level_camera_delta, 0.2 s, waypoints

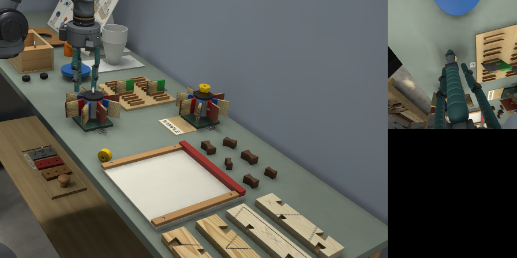R -279 640 1415, 0 100 0, 42 0 91, 50. Base. Camera 685, 6 47 88, 99 -12 0

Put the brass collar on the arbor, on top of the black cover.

R501522498500499501500 B500500500
